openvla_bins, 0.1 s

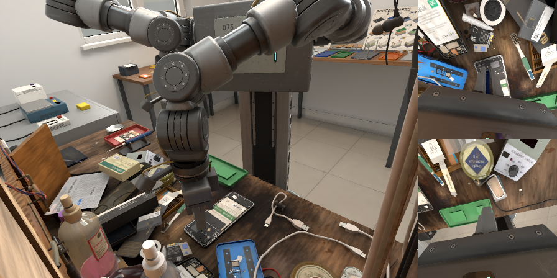R -69 4 722, 11 88 47, -68 -28 68, 0. L -18 167 509, 11 88 46, -23 -43 87, 8. Base. Camera 425, -11 -88 -47

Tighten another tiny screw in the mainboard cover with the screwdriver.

128 128 128 128 128 128 0 128 128 128 133 166 149 0 128 128 128
